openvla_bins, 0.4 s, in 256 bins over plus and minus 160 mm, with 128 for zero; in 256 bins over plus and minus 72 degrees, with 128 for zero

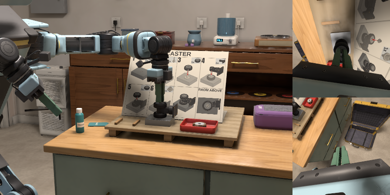R -249 36 1101, 62 71 35, 28 21 -93, 4. L 53 5 1547, 1 98 22, 57 -18 80, 8. Base. Camera 1154, -1 -97 -23

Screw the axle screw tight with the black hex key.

128 128 128 128 128 128 0 128 128 128 128 129 128 70 128 128 128
